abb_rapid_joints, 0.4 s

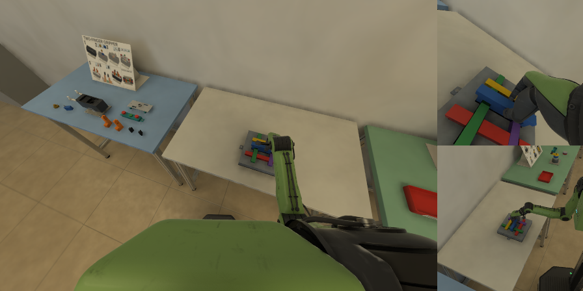R joints 6 11 99 -70 22, 519 -248 929, 1 3 -100, 94 -33 0, 6, tips 15 32 124, 15 62 125, 7 43 66, -10 38 58. Torso joints 866. Base. Camera 118 1 1605, 51 1 -86, 2 -100 0
MoveAbsJ [5.7,11.5,99.0,-69.6,22.4], vmax, fine, tool0;
g_MoveTo 6.1;
Set_thumb [14.8,31.6,123.9];
Set_index [15.3,62.0,125.0];
Set_middle [6.9,43.4,66.2];
Set_ring [-9.9,37.6,58.5];
Set_torso [866.0];
Set_base [0.0,0.0,0.0];

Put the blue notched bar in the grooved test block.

MoveAbsJ [5.4,11.4,98.3,-68.5,22.5], vmax, fine, tool0;
g_MoveTo 0.0;
Set_thumb [19.0,62.1,110.9];
Set_index [21.1,33.0,111.5];
Set_middle [6.8,43.4,66.6];
Set_ring [-10.0,38.0,59.0];
